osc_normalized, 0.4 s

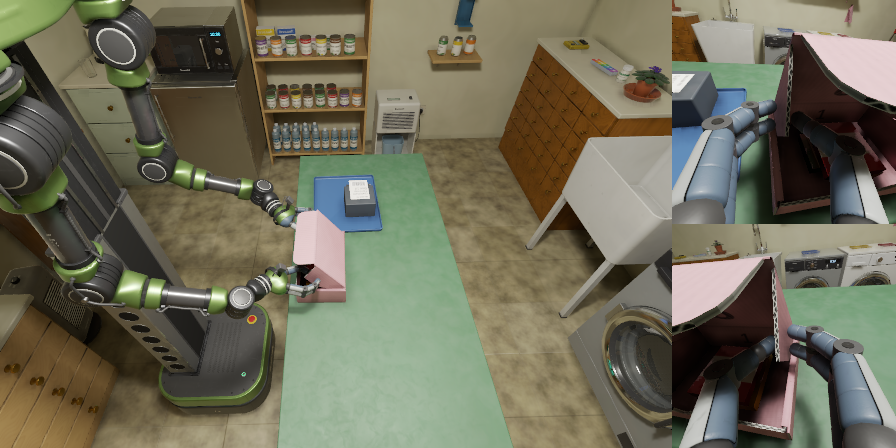R 514 -97 965, 95 16 -26, 16 -99 0, 9, tips 0 -14 144, 12 12 145, -12 13 146. L 518 129 966, 95 -19 -26, -19 -98 1, 16, tips 0 16 145, 12 -16 147, -12 -16 146. Base. Camera 577 -684 1870, 1 67 -74, 100 -2 -1

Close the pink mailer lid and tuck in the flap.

[-0.109, 0.004, 0.032, 0.000, 0.000, 0.000, 0.72, 0.000, -0.022, 0.007, 0.000, 0.017, 0.006, 0.000, 0.016, 0.005, -0.111, 0.005, 0.031, 0.000, 0.000, 0.000, 0.72, 0.000, 0.006, 0.004, 0.000, 0.000, 0.000, 0.000, 0.000, 0.000, 0.000, 0.000, 0.000]
